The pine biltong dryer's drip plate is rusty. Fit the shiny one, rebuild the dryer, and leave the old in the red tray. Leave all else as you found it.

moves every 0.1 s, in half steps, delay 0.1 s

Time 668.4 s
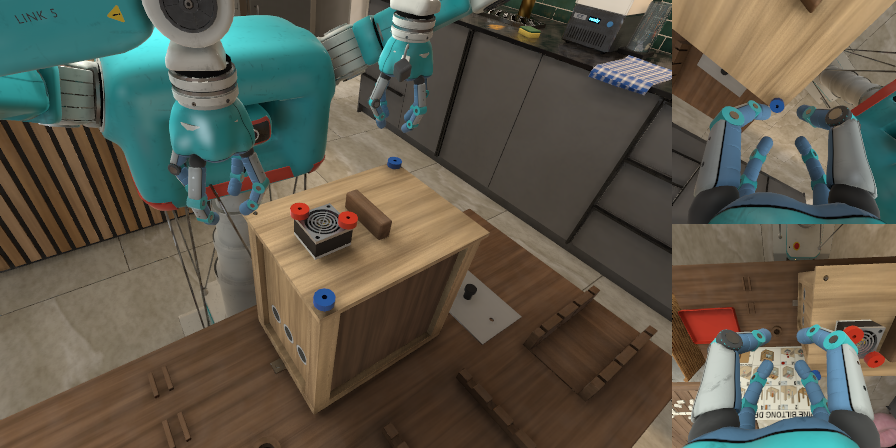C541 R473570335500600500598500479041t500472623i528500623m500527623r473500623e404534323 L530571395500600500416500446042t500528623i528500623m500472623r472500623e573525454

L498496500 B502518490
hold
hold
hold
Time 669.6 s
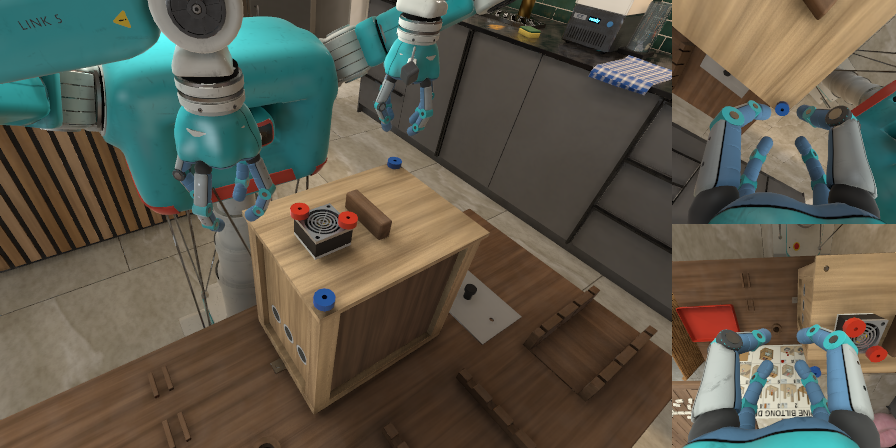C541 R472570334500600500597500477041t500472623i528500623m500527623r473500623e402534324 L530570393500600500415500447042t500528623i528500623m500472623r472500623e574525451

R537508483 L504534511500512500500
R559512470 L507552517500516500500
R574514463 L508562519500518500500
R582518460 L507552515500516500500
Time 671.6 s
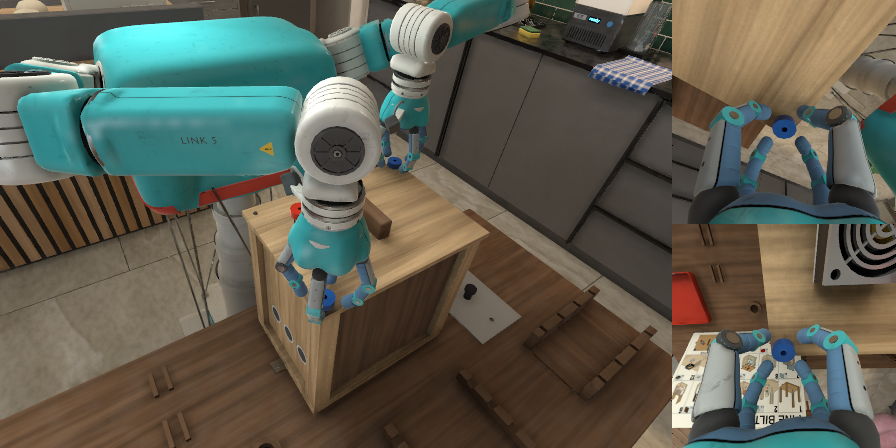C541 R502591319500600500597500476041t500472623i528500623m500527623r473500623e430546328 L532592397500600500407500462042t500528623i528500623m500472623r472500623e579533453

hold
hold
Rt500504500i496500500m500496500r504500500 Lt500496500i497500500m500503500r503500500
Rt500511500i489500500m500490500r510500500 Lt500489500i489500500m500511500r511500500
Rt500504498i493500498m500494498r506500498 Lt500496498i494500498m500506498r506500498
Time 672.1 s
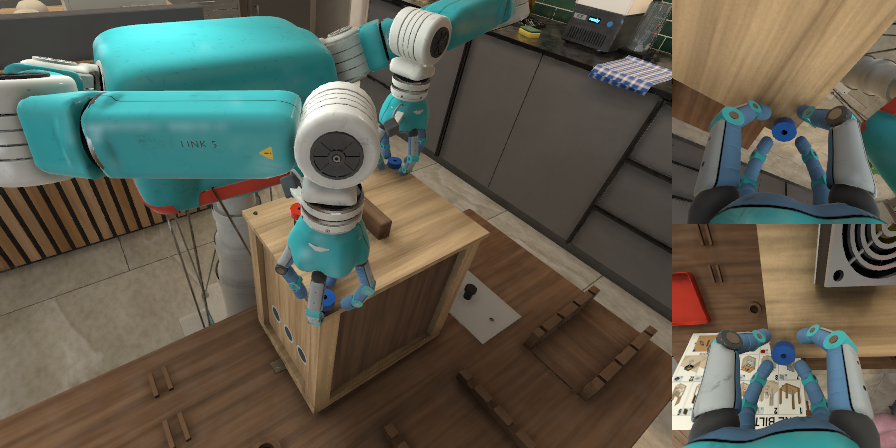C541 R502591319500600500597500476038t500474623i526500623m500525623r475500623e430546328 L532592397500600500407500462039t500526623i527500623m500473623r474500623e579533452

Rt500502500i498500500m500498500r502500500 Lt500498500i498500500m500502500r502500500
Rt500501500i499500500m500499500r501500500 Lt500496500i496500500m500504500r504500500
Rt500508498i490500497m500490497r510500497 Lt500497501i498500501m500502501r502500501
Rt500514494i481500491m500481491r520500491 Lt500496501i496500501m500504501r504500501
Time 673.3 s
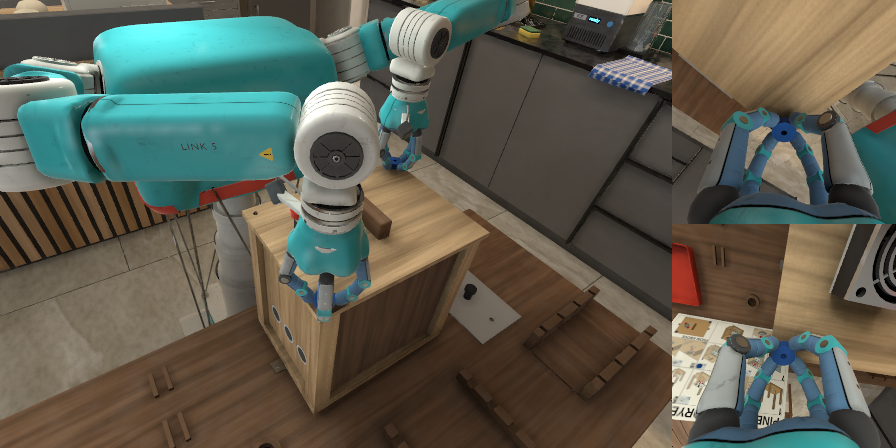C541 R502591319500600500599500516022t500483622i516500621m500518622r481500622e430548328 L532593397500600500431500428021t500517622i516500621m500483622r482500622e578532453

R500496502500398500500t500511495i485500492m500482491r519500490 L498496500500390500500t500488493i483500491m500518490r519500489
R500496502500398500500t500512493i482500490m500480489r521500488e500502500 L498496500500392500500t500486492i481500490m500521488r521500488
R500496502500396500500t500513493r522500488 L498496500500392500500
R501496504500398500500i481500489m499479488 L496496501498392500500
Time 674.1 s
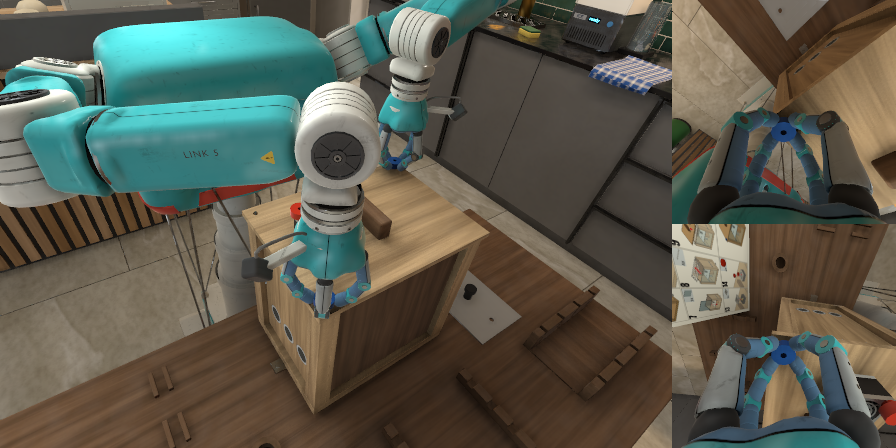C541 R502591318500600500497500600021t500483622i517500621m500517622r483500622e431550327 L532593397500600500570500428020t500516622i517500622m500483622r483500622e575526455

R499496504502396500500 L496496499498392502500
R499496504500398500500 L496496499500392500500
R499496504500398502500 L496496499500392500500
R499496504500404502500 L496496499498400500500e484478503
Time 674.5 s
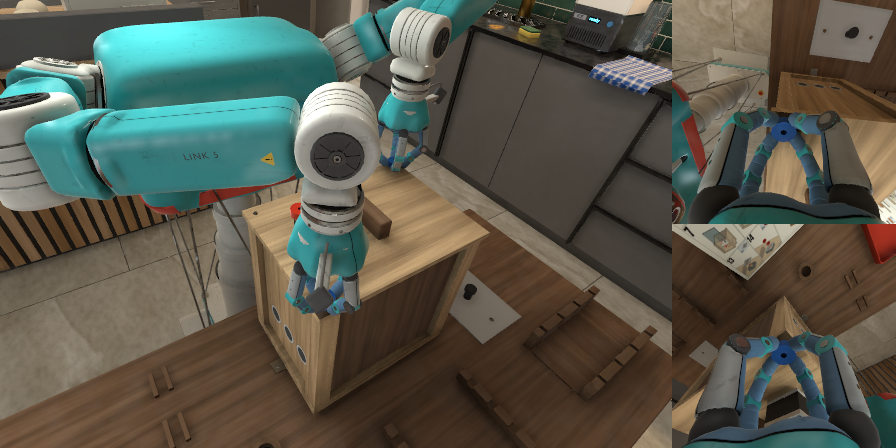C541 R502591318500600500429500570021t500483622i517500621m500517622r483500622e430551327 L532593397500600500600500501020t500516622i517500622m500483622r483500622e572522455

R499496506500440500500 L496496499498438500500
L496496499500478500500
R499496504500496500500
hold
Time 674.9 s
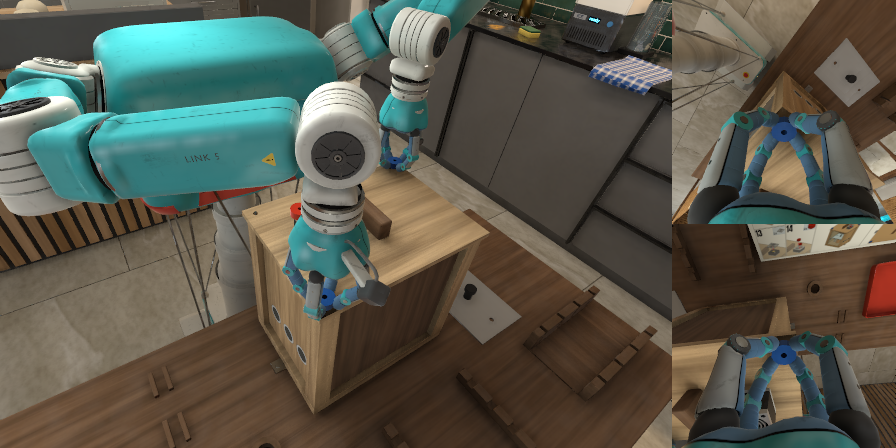C541 R502591318500600500405500532021t500483622i517500621m500517622r483500622e431552327 L532592397500600501588500548020t500517622i517500622m500483622r483500622e570519456

hold
Rt500510495i485500492m500485492r515500492 Lt500489495i486500493m500515492r515500492
R499496504502502500500t500503499i495500498m500494498r505500498 Lt500496498i495500498m500505498r505500498
R499496504502504500500t500499500i501500500m500501500r499500500 L496496499498504500500t500501500i501500500m500499500r499500500
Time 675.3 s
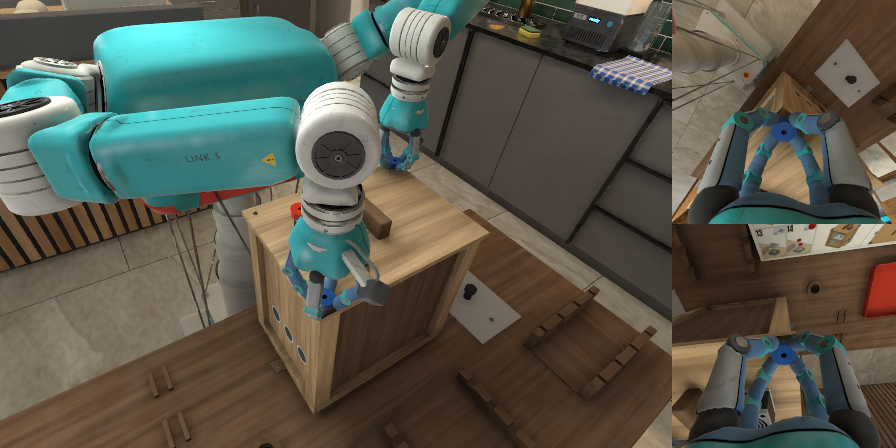C541 R502591318500600499405500531021t500483622i517500621m500517622r483500622e431552327 L532592397500600501588500548020t500517622i517500622m500483622r483500622e570519456

R499496504500512500500t500498500i502500500m500502500r498500500 L496496499498512500500t500502500i502500500m500498500r498500500
R499498504500550500500t500497500i503500500m500503500r497500500 L498498498500550500500t500503500i503500500m500497500r497500500
R498498502500590500500e498490502 L498498500500588500500i503500500m500496500r497500500
R498498502500608500500m500502500 L500498502500606498500t500502499
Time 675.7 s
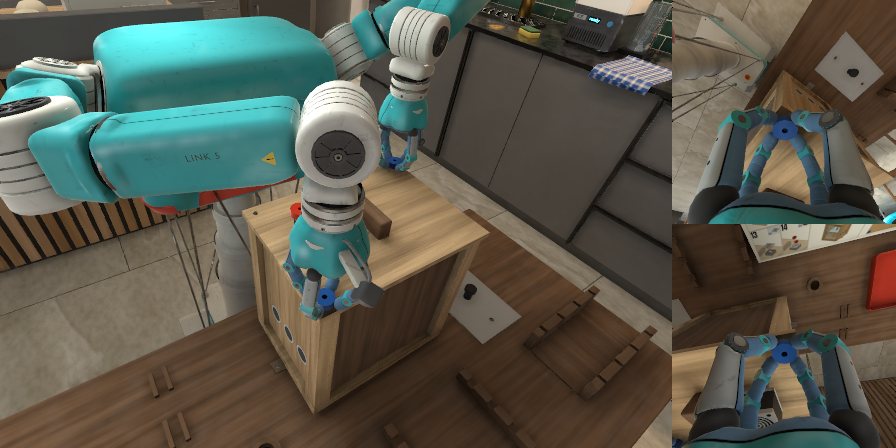C541 R502591319500600500412500547026t500480622i520500622m500519622r481500622e431552327 L532592397500600500594500533025t500520623i519500622m500482622r481500622e571520456

R498496502498612500500t500499500i501500500 L500498502500610498500
R498498502498612498500t500498500i502500500m500502500r498500500 L498496502500610500500e509514496
R498498500498612498500 L498496502500608500500t500501500i501500500m500499500r498500500
R498496500500612498500i502500501m500502501r498500501e498492500 L498498502500608500500t500502501i502500501m500498501r498500501
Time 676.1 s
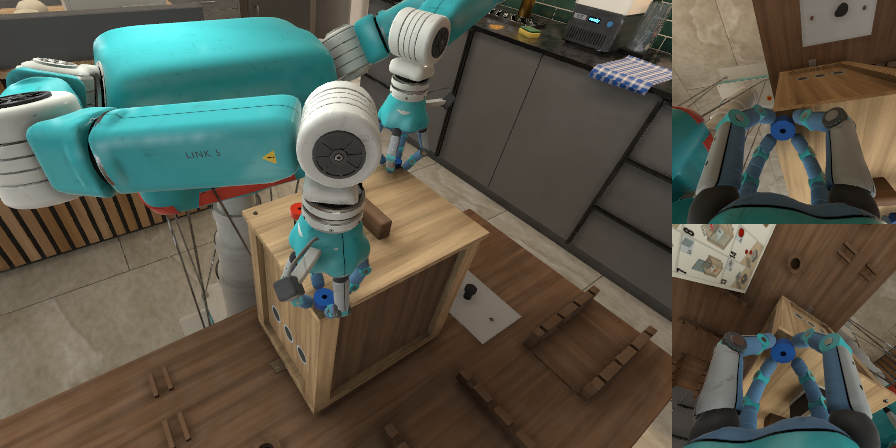C541 R502591319500600500474500597030t500478622i522500622m500521622r479500622e431551327 L532592397500600500589500454030t500522622i521500622m500478622r479500622e574524455

R500496502500612500500t500498501m500502501r498500501 L500498502500610500500i503500501m500498501r497500501
R500496500500614500500i502500501r498500501 L500498502500610498500m500498501
R498498502500612500500e498492502 L500498502498608498500e508514498
R498498502500612498500m500501500 L498498502500610500500
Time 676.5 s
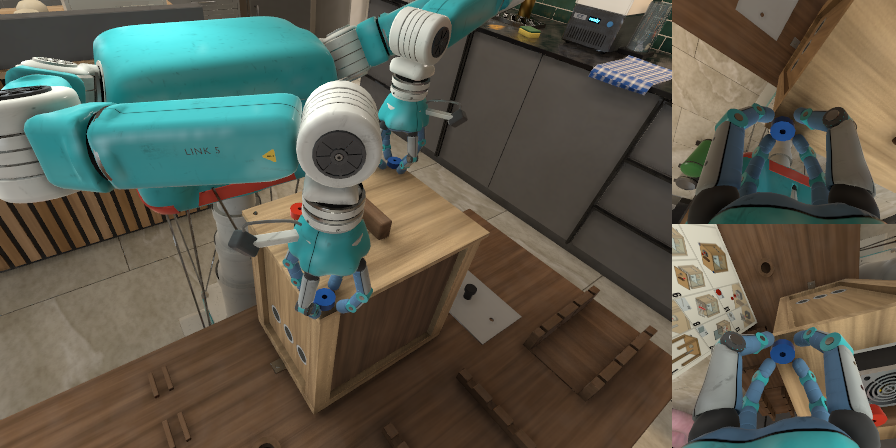C541 R502591319500600500564500577034t500476623i524500623m500524623r476500623e431549328 L532592397500600500517500402034t500524623i524500623m500476623r476500623e577529454

R498496502498612498500 L498496502500610500500m500499500
R498498500500612500500e498492502 L500498500500608500500
R498496500500612498500 L500498500500608500500e506512497
R498496500498614498500 L498498502500610498500
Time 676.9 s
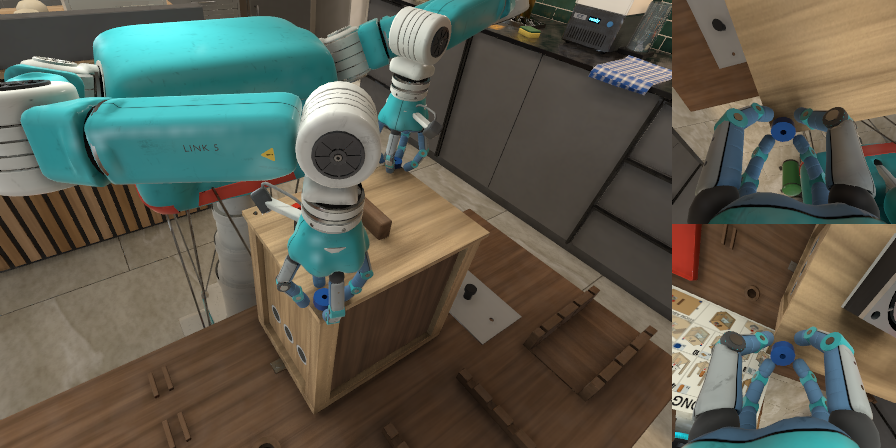C541 R502591319500600500599500514035t500476623i524500623m500524623r476500623e430547328 L532592397500600500448500414035t500524623i524500623m500476623r476500623e578532453

R498496502500612500500 L498496502500610498500
R500498502500612500500e501488506 L500498502500610500500
R500498502498612498500 L500498500500608500500
R498496500498614498500 L498496502500608500500e506512497
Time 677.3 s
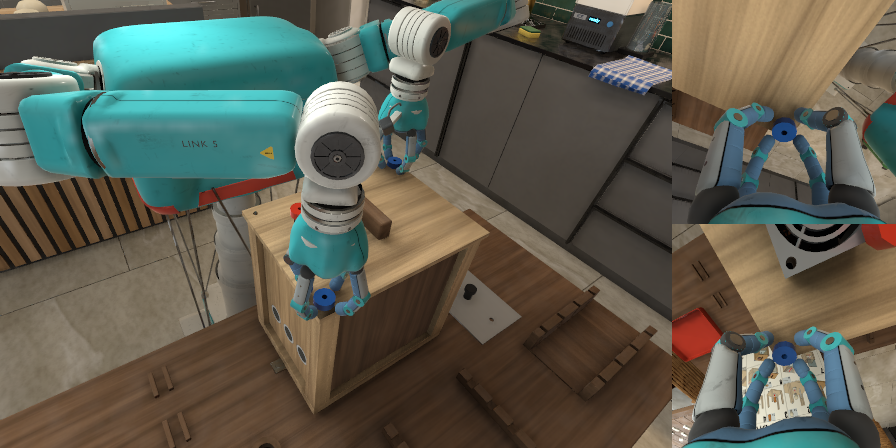C541 R502591319500600500576500435035t500476623i524500623m500524623r476500623e430545329 L532592397500600500402500480035t500524623i524500623m500475623r476500623e580535452

R498496500500612498500 L498496502500610500500
R498496500500612498500 L500498502500610498500
R498498502500612500500 L500498502500608498500e505514495
R498498502500612500500 L498498500500608500500
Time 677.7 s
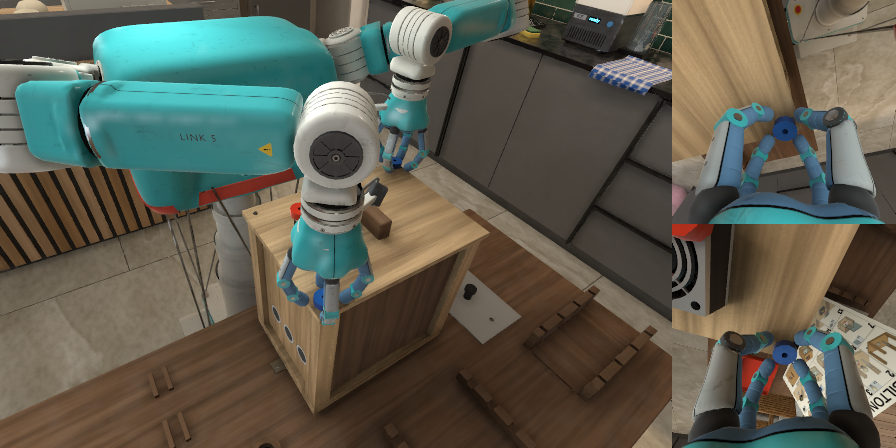C541 R502591319500600500502500400035t500476623i524500623m500524623r476500623e430543329 L532592397500600500419500558035t500524623i524500623m500475623r476500623e581539451

R498496502498612498500e499484506 L498498502500610500500
R498498502498612498500 L498498502500610498500e503514493
R498496502500614498500 L498496502500610498500
R498498500500612498500 L498496500500608498500
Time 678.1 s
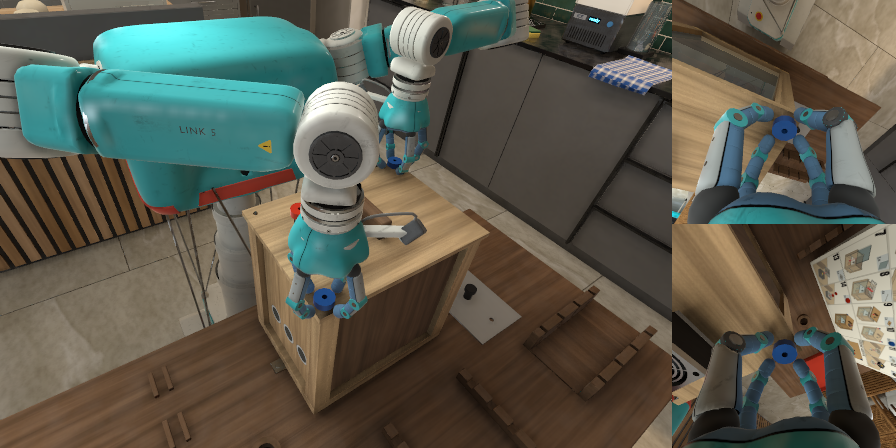C541 R502591319500600500420500440035t500476623i524500623m500524623r476500623e430540331 L532592397500600500498500600035t500524623i524500623m500475623r476500623e582543450

R500496500500604500500e504482511 L500498500502600500500e505514493
R500496502500566500500 L500498502502564500500
hold
hold
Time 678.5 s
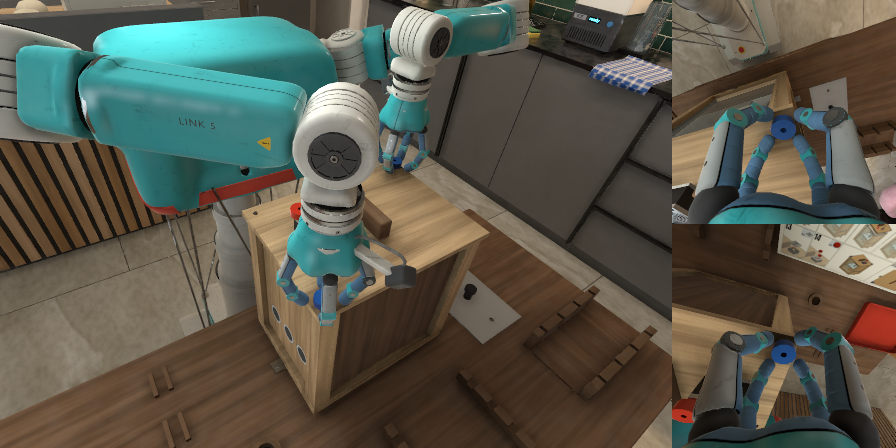C541 R502591319500600500400500497035t500476623i524500623m500524623r476500623e430537332 L532592397500600500554500584035t500524623i524500623m500475623r476500623e583545449

hold
Rt500504500i496500500m500496500r504500500 Lt500497500i496500500m500504500r504500500
Rt500505500i495500500m500495500r505500500 Lt500496500i495500500m500505500r505500500
Rt500505500i495500500r505500500 Li495500500
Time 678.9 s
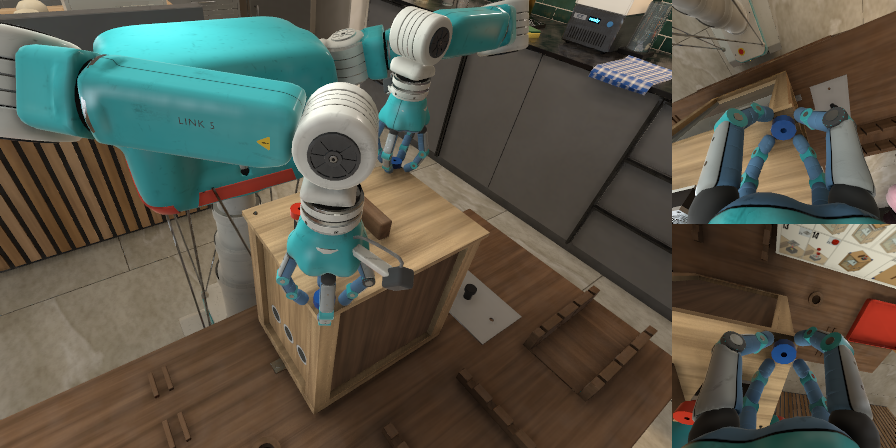C541 R502591319500600500400500497032t500478623i523500623m500523623r477500623e430537332 L532592397500600500554500584032t500522623i523500623m500477623r477500623e583545449

R498498502500498500500t500504500i495500500m500495500r505500500 L498498502500498500500t500496501i495500500m500505500r505500500
Rt500502499i496500499m500496499r504500499 Lt500500501i499500500m500501500r501500500
R498498502500490500500t500508497i488500495m500489495r511500495 L498498502500490500500t500496498i492500497m500507497r507500497
R498498502500454500500t500509495i487500493m500488493r512500493 L500498500498454500500t500492496i487500494m500512494r512500494
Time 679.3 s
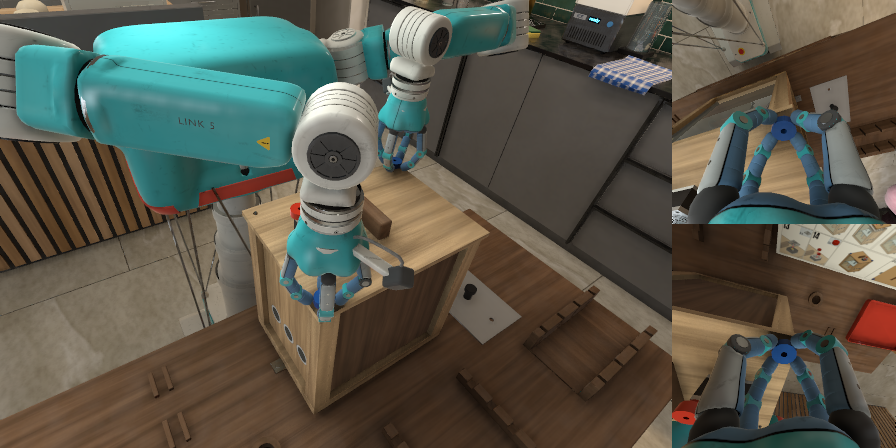C541 R502591319500600500400500496024t500481623i519500623m500518623r482500623e430537332 L532592397500600500553500585025t500519624i519500623m500481623r481500623e583545449

R498496502500414500500t500510495i485500492m500487493r513500493 L500496500498414500500t500494497i489500495m500510496r510500496
R498496502500394502500t500510495i485500492r513500493e501508496 L498496500500394500500t500493497i487500494m500510495r511500495e493480507
R498494502500390502500t500512494i483500491m500485492r515500492 L498496500500392500500t500491496i485500492m500512494r513500494
R499494504500390500500t500510495i485500493m500488494r512500494 L498494500498392500500t500490495i483500491m500514493r515500492
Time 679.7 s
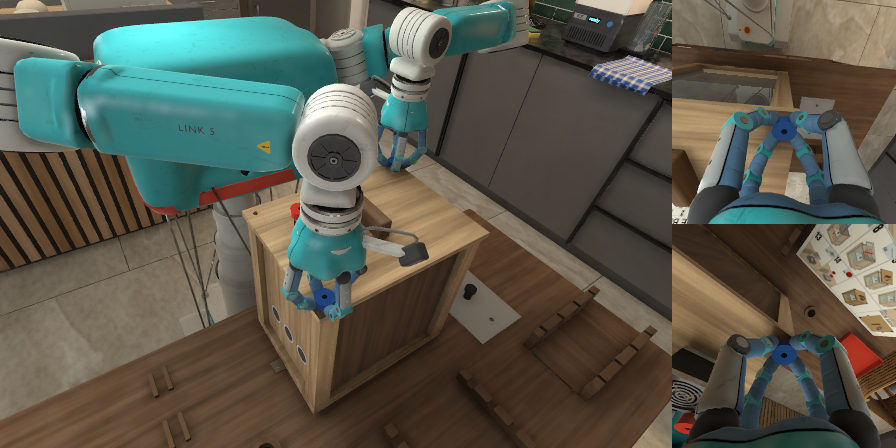C541 R502591318500600500423500437020t500483622i518500622m500516621r484500622e430540331 L532593397500600500491500600021t500518622i517500622m500484622r483500622e582541450

R499494504502390500500t500511494i483500491m500485492r515500492 L498496500498390500500t500488494i481500490m500516491r518500490
R499494504502390500500t500513493i481500489m500483490r517500490e502508498 L498496500500390500500t500487493i480500489m500518490r520500489e495480505
R499494504500390502500t500514492i478500487m500481489r519500489 L498494500500392502500t500486493i479500488m500519489r521500488
R499494504500388500500i479500488 L498494500498392500500
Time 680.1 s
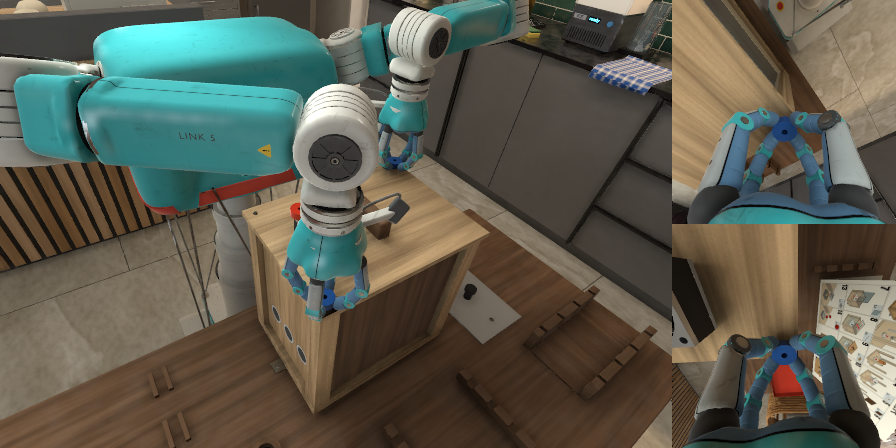C541 R502591318500600500484500401020t500483622i517500622m500516621r484500622e430542330 L532593397500600500428500569020t500517622i516500622m500484621r483500622e581539451

R499494504502390500500 L498494500498392500500e493482505
R499494504502390502500 L498494500498390500500
R499494504500390502500e502506500 L498494500498390500500
R499494504500390500500 L498494498498392500500
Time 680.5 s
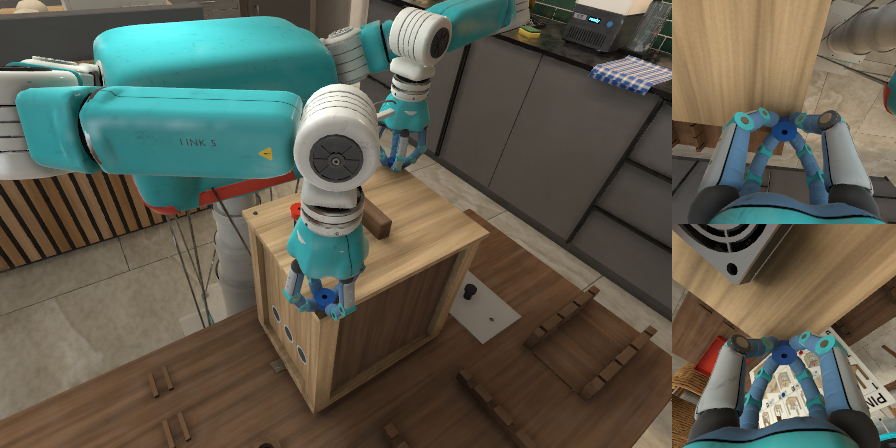C541 R502591318500600500570500428020t500483622i517500622m500516621r484500621e430545329 L532593397500600500401500485019t500517622i516500622m500484621r483500622e579535452

R499494504500390500500 L498494498500390500500e491480504
R497494505500390502500 L498494498500390500500
R497494505502388502500e500502500 L498494498498390500500
R497494505502390502500 L498494498498392500500
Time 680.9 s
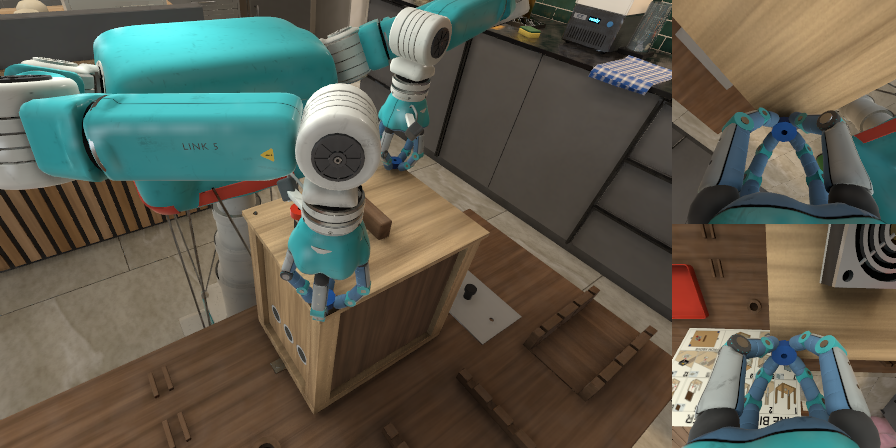C541 R502591318500600500600500492020t500483622i517500622m500516621r484500622e430547328 L532593397500600501436501423019t500517622i516500622m500484622r484500622e578532453

R497494505500390500500 L498494498498392500500
R497494505500390500500 L498494498500392500500e490482502
R497494505500390502500 L498494498500390500500
R497494505500390502500 L498494498498390500500
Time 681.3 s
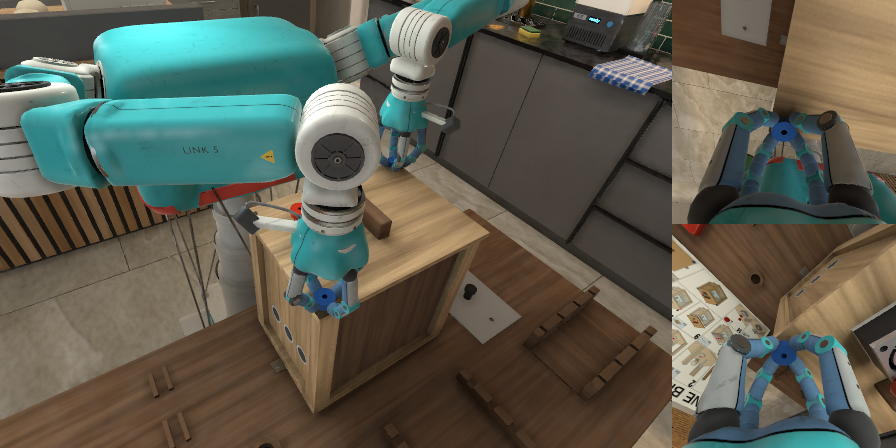C541 R502591318500600500573500568020t500483622i517500622m500516621r484500622e430548328 L532592397500600501512501401019t500517622i516500622m500484622r484500622e576529454

R496494503500390502500e500504498 L498494498498392500500e489482504
R496494503500390500500 L498494498500390500500
R496494503502390500500 L498494498500390500500
R498494502500390502500e502502500 L498494498500392500500e486480503
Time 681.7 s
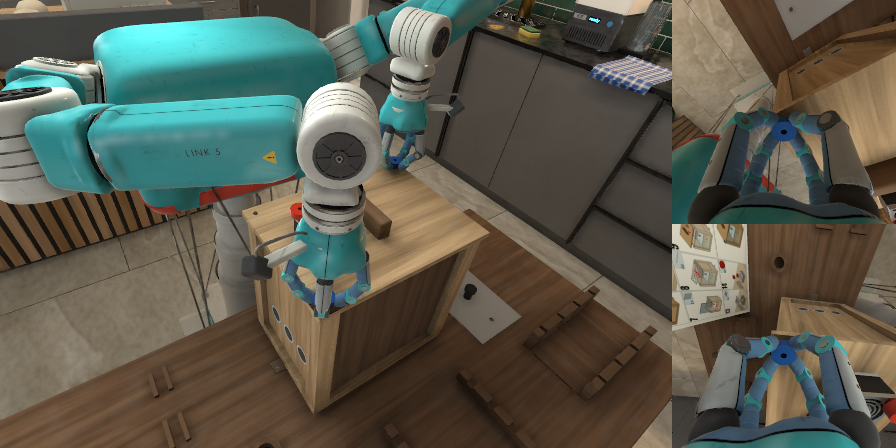C541 R502591319500600500500500600020t500483622i517500622m500516621r484500622e430550327 L532592397500600500581500441019t500517622i517500622m500484622r484500622e574525455

R498494502500390502500 L498494498500392500500
R498494502500390500500t500512494i483500491m500485492r516500491 L498494498500390500500
R498494502500398500500t500510495i485500492m500487494r514500493 L498494500498398500500
R498494502500436500500i486500493m500488495r512500494 L498494500498438500500
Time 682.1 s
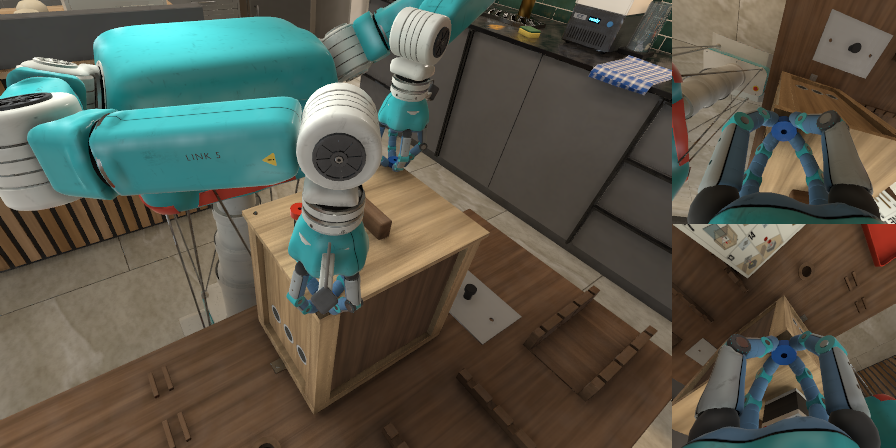C541 R502591319500600500420500560020t500483622i517500622m500516621r484500621e431552327 L532592397500600500596500528020t500517622i517500622m500484622r484500622e571521456

R498496502500476500500 L498496500500478500500
Rm500488494 L496496501500496500500
hold
hold
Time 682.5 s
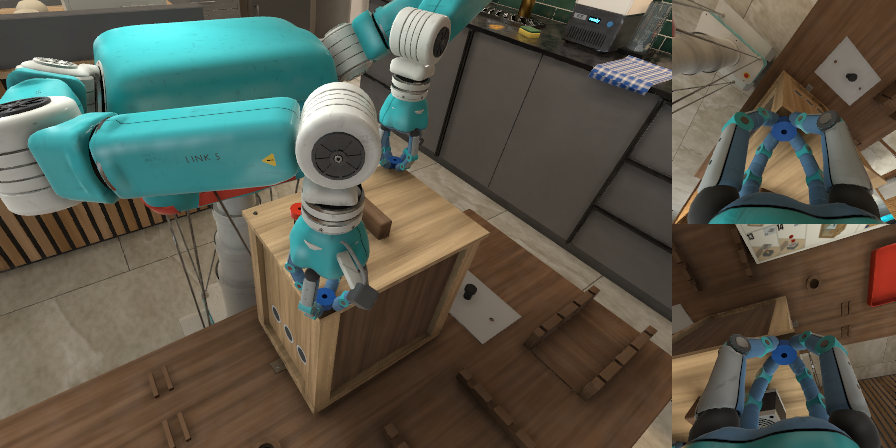C541 R502591319500600500410500544020t500483622i518500622m500516622r484500622e431552327 L532592397500600500589500546019t500517622i517500622m500484622r484500622e571520456

Rt500507497i489500495m500490496r509500496 L498494500500502500500t500490495i483500491m500515493r516500492
R498496502500502500500t500502499i496500499m500497499r503500499 Lt500496499i494500498m500505498r506500498
Rt500499500i501500500m500501500r499500500 L496496501500504500500t500501500i501500500m500499500r499500500
R498496502500510500500t500498500i502500500m500502500r498500500 L498496500500512500500t500502500i502500500m500498500r498500500e496494499
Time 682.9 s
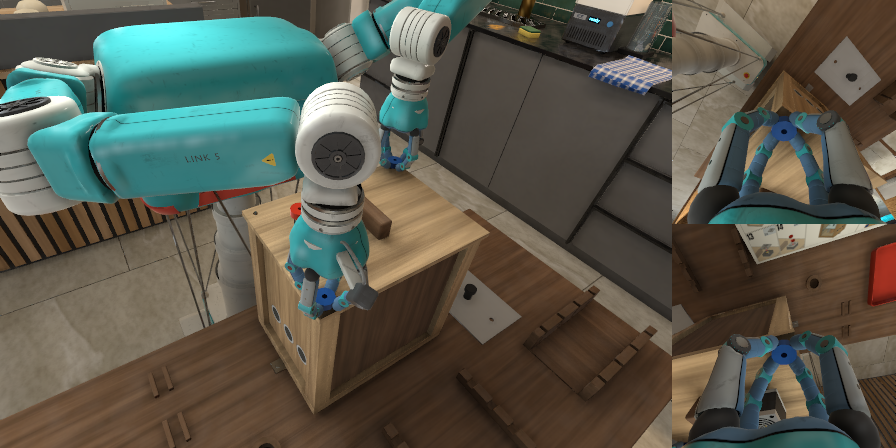C541 R502591319500600500410500545022t500482622i518500623m500517622r483500622e431552327 L532592397500600500589500545021t500518623i518500623m500484622r483500622e571520456

R498496502500548500500t500497500i503500500m500503500r497500500e498490502 L498496500500548500500t500503499i503500499m500497499r497500499
R498496502500586498500t500497500m500503500r497500500 L498496500500586498500t500503500i503500500m500496500r496500500
R500498500498604498500i502500500 L500498502500604498500t500502500i503500500r497500500
R500498500498610500500m500502500 L498498502500608500500t500501500i502500500
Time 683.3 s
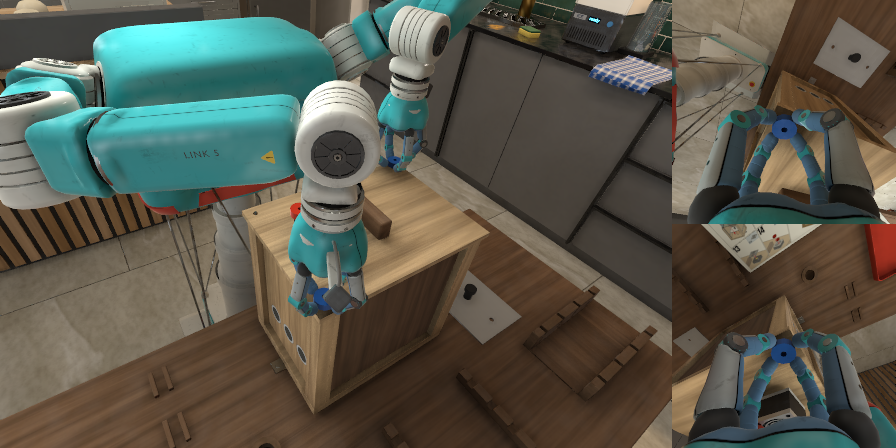C541 R502590319500600500431500572028t500478623i521500623m500519622r481500622e431551327 L532592397500600500599500512027t500522623i521500623m500481622r481500622e572521455

R498498502500612500500t500499500i502500500m500503500r497500500e500492502 L498498502500610500500i502500500r498500500e512516498
R498496502500610498500t500498500m500503501r497500501 L500498502500610500500t500501500m500498500r498500500
R498496500500608498500i502500500m500503501r497500501 L498496502500608500500t500502500i502500500m500497500r497500500
R498498500500610500500r497500501e500492502 L500498502500608500500m500497501r498500501
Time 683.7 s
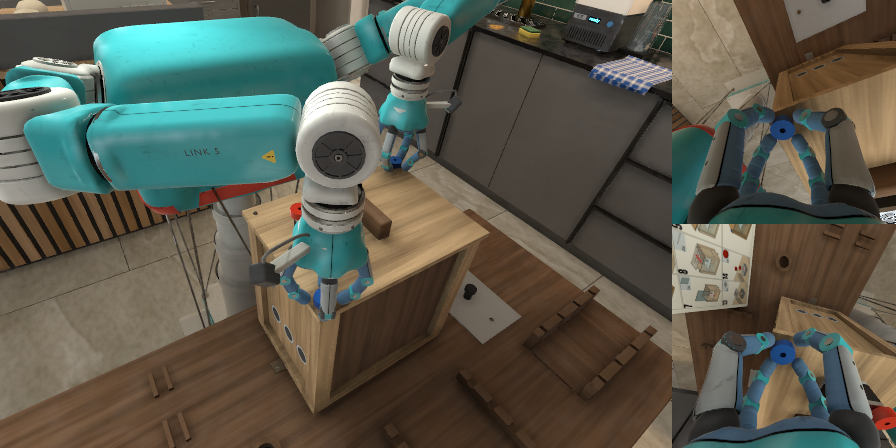C541 R502590319500600500506500600032t500477623i523500623m500522622r478500622e430549328 L532592397500600500577500436031t500523623i523500623m500479622r478500622e574525454

R498498502500610500500 L500498502500608498500r498500501
R498496502498610498500m500501500 L498496502498610498500e506512499
R498498502500610498500 L498496502500610500500
R500496500500610498500e503488504 L500498502500610500500
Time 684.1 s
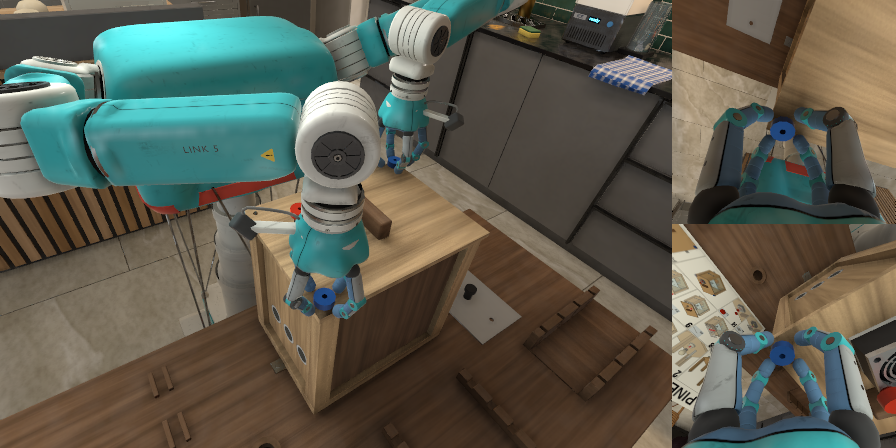C541 R502591319500600500583500555035t500476623i524500623m500524623r476500623e430548328 L532592397500600500495500400035t500524623i524500623m500476623r476500623e577529454

R500496500500608500500 L500498500500608500500
R498496502500610500500 L498498502500608500500e507514495
R498496502500610498500 L498498502500610498500
R498496500498610498500 L500498502500610498500
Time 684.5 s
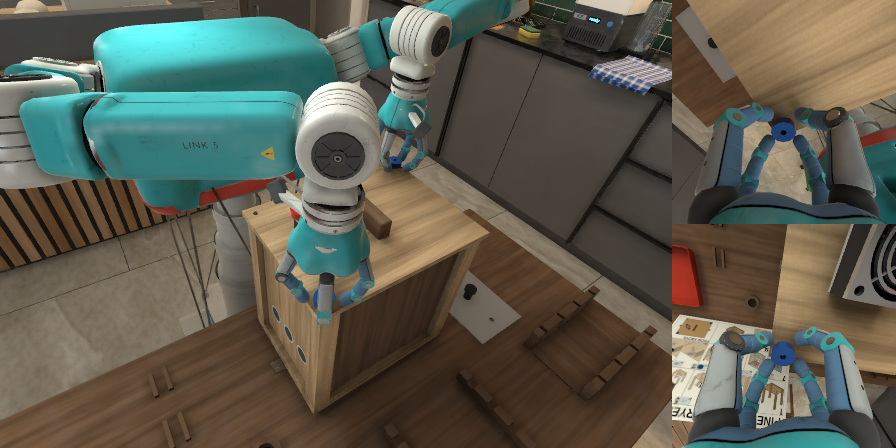C541 R502591319500600500597500476035t500476623i524500623m500524623r476500623e430546329 L532592397500600500424500436035t500524623i525500623m500476623r475500623e579533453

R498498502500608500500 L500498502500608500500e506514497
R498498502500610500500e499488504 L498496500500608500500
R498496500498610500500 L498496500500610500500
R498496502498610498500 L498498502500610500500
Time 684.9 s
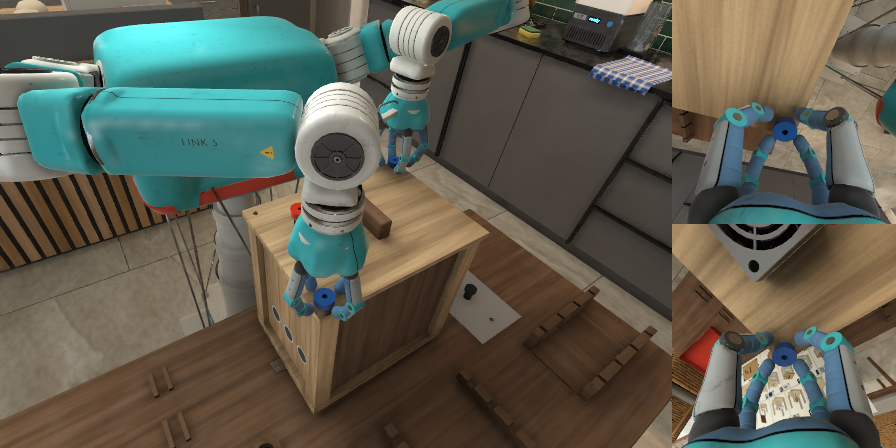C541 R502591319500600500549500413035t500476623i524500623m500525623r476500623e430544329 L532592397500600500401500512035t500524623i525500623m500476623r475500623e580536452

R500498502500610498500e499488504 L500498502500608498500
R498496500500608498500 L500498502500608498500e503512495
R498496500500608498500 L498496502500610500500
R498496502500610500500 L498496502500610500500
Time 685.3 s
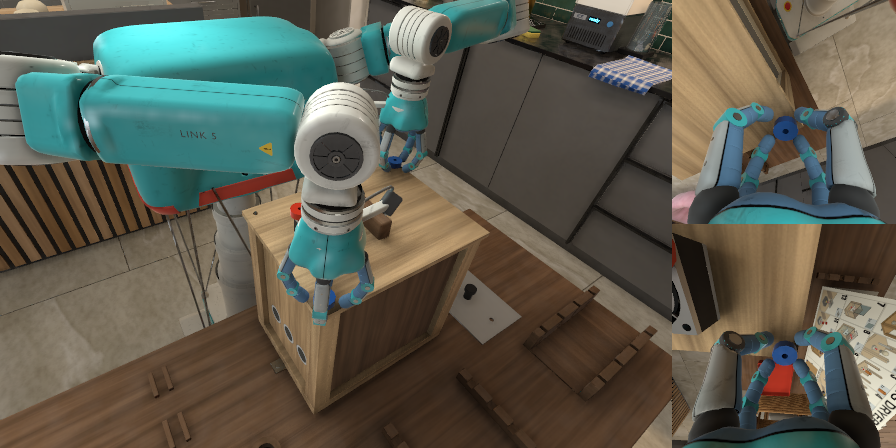C541 R502590319500600500469500405035t500476623i524500623m500525623r476500623e430541330 L532592397500600500441500581035t500524623i525500623m500476623r475500623e581540451

R498498502500610500500 L498498500500608500500e505516493
R500498502498608500500 L500498500500608498500
R498498500498610500500e500486508 L498498502500608498500
R498496502498602498500 L498498502500602498500
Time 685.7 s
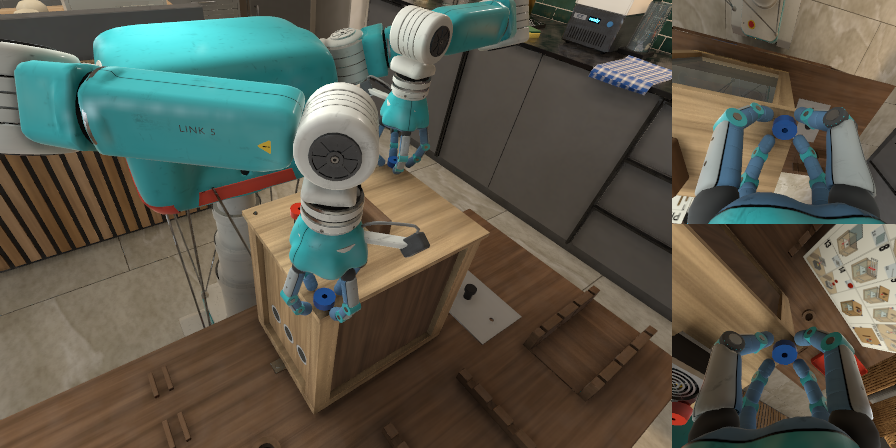C541 R502591319500600500414500449035t500476623i524500623m500525623r476500623e430540331 L532592397500600500509500600035t500524623i525500623m500476623r475500623e582543450

R498496502498564498500 L500498502500564500500
R498498502500522500500 L498496502500522500500
L498496502
R500496502500500500500
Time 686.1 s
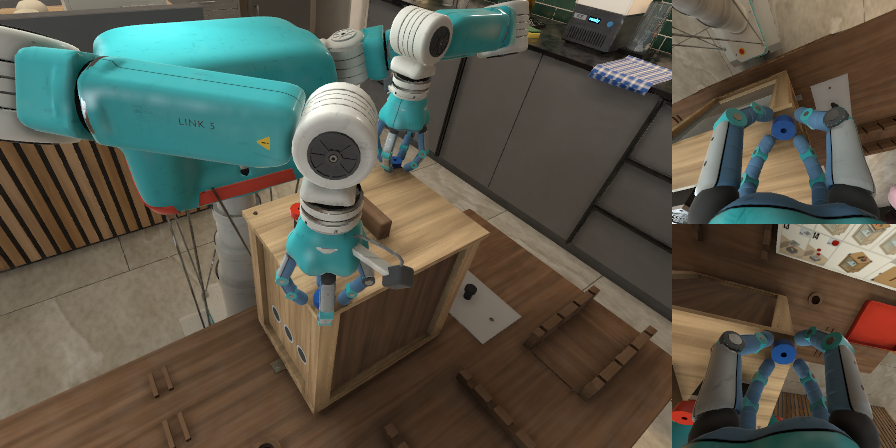C541 R502591319500600500400500496035t500476623i524500623m500525623r476500623e430538332 L532592397500600500555500584035t500524623i525500623m500476623r475500623e583545449

Rt500503500i496500500m500496500r504500500 Lt500497500i497500500m500504500r504500500
Rm500495500r505500500 Lt500496500i496500500m500505500r505500500
R498498502500498500500t500504501i496500500r505500500 Lr505500500
Rt500504501i495500500m500495500r505500500 Lt500496500i496500500m500505500r505500500
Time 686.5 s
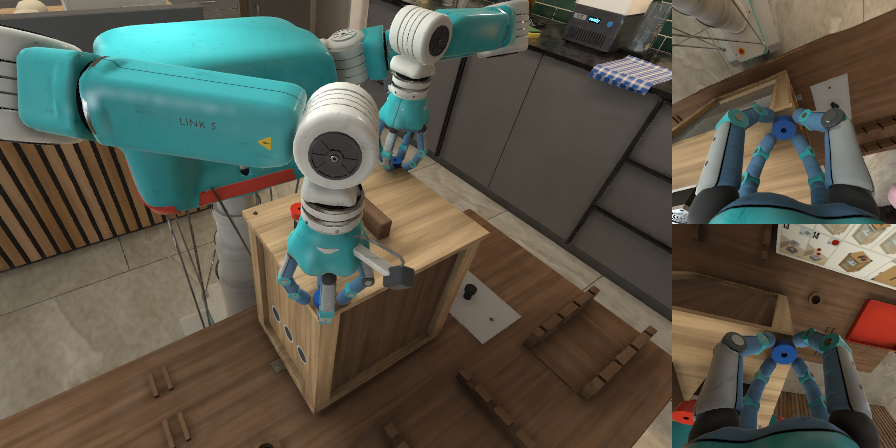C541 R502591319500600500400500495028t500479623i521500623m500521623r479500623e430538332 L532592397500600500555500584028t500521623i522500623m500479623r479500623e583545449

Rt500504500m500496500r504500500 L498498502500498500500t500496500i496500500r504500500
R498496500500498500500t500503498i495500498m500495498r505500498 Lt500501500i499500500m500501499r502500499
R498496500500490500500t500506496i489500495m500490495r510500495 L498498500500490500500t500495497i491500496m500509495r510500495
R498496502500454500500t500508496i488500494m500489494r511500494 L500498500500454500500t500488494i483500491m500518490r518500490e494486501
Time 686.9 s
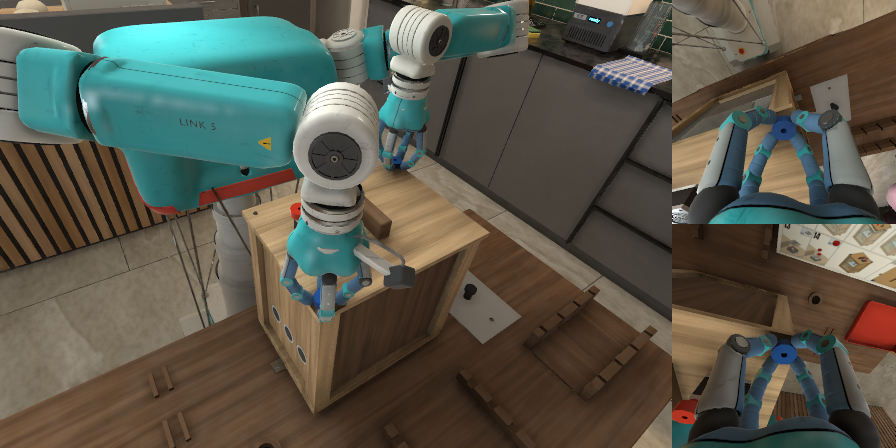C541 R502591319500600500400500492023t500481623i519500623m500517623r483500623e430538332 L532592397500600500552500586024t500520622i519500623m500482622r482500623e583545449

R498496502500414500500t500509496i486500493m500488494r512500494 L498496502500414500500t500487493i481500490m500519490r519500489
R500496502500394500500t500510495i484500492m500486493r514500493e499508496 L498496502500394500500m500516492r517500491
R500494502502390500500 L498496502500392500500t500488494m500516491r518500490
R499494504502390500500 L498496500498392500500t500487494i481500490m500518491r519500490e493480507
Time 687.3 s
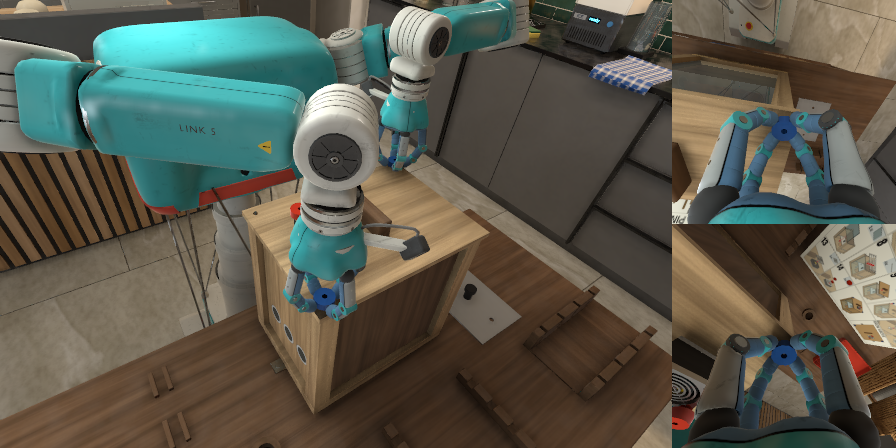C541 R502591318500600500431500428021t500482622i518500622m500517622r484500622e430540331 L532592397500600500483500598020t500518622i517500622m500484621r484500622e582542450

R499494504500390500500t500511495i483500491m500484492r516500492 L498496500498390500500i481500489m500518490r520500489
R501494504500390500500t500512494i480500489m500482490r518500490 L496494501498390500500t500486493i481500489m500518490r521500488
R501494504500390502500t500513493i478500487m500479488r520500488e502506500 L496496501498392502500
R499494504500390502500 L498496500498392502500
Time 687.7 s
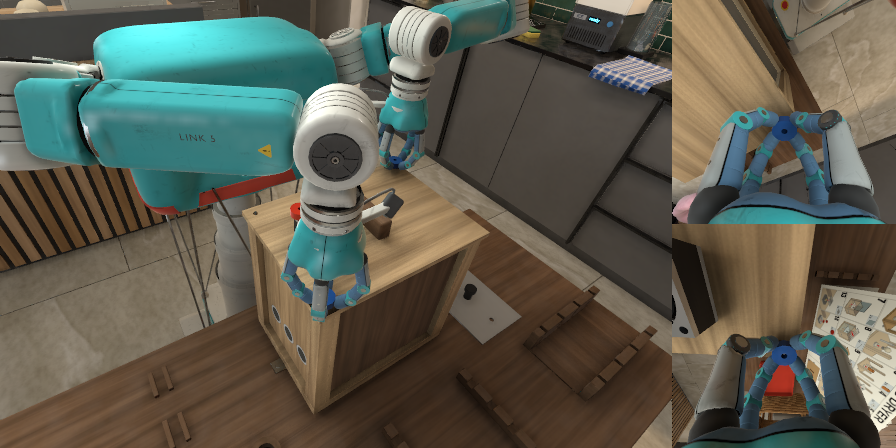C541 R502591318500600500496500400021t500483622i518500622m500517622r484500622e430543329 L532592397500600500422500562020t500518622i517500622m500484621r484500622e581539451

R499494506502390502500i479500488 L496496499498392500500e493480503
R499494506502388502500 L496496499500390500500
R499494506502390500500 L498496498498390500500
R499494506502390500500e500506498 L498496498498392500500e493484505
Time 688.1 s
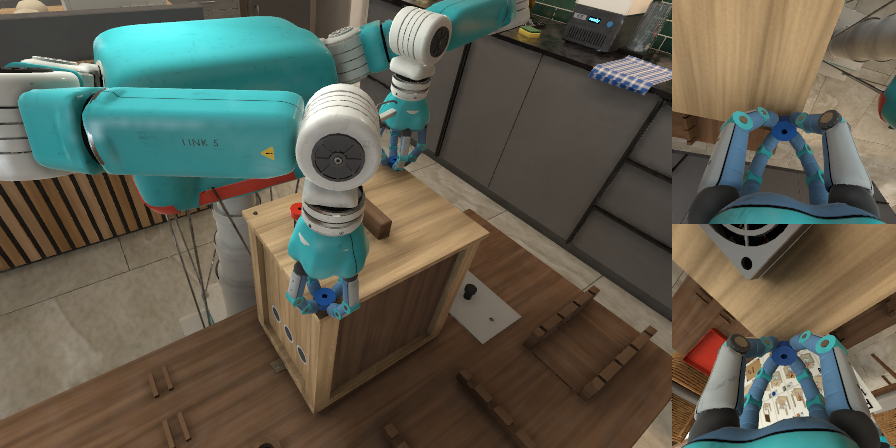C541 R502591318500600500571500429020t500483622i518500622m500517622r484500622e430545329 L532592397500600501401500486020t500517622i517500621m500484622r484500622e580535452

R499492506500390502500 L498496498498392500500
R497492507500390502500 L498496498498390500500
R497494507502388502500 L498496498498390500500e491482504
R497494505502388502500 L498496498498392500500
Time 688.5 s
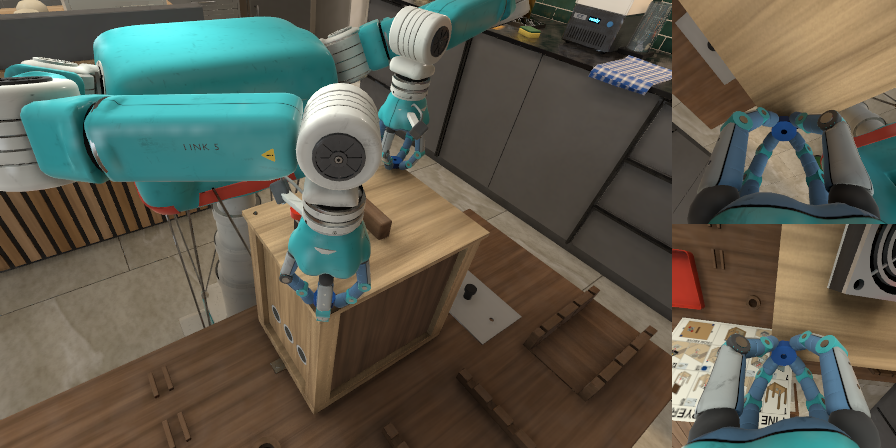C541 R502591318500600500599500514020t500483622i517500622m500516622r484500622e430548328 L532592398500600500452500412020t500517622i517500622m500484622r484500622e578531453

R497492505500390502500e500502500 L498496498498390500500
R497492505500390500500 L498496498500390500500
R497492505500390500500 L498496498500392500500
R497492505500390502500 L500496498498392500500e489482504
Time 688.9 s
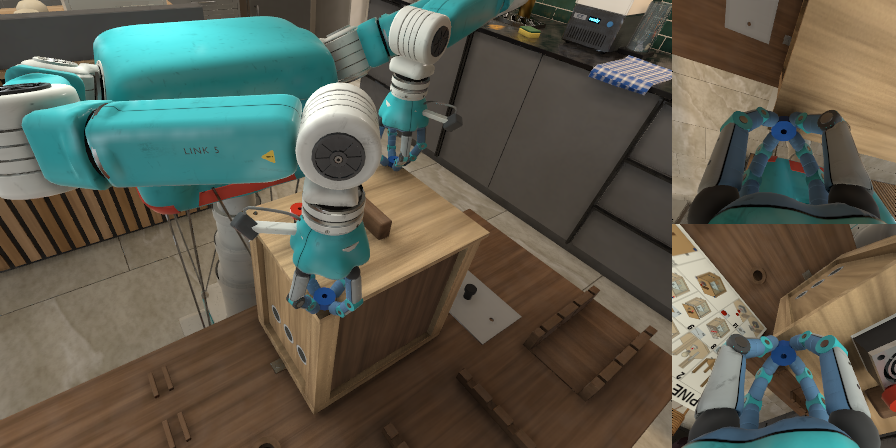C541 R502591318501600500556500583020t500482622i517500622m500516622r484500622e430549328 L532592397500600501531501405020t500517622i517500622m500484622r484500622e576528454

R497492505500390502500 L500496498498392500500
R496492503500390502500e498500500 L500496498500390500500
R498492502500390502500e500498502 L500496500500390500500i480501489r520501489
R498492502500390502500e502502502 L498496500500392500500
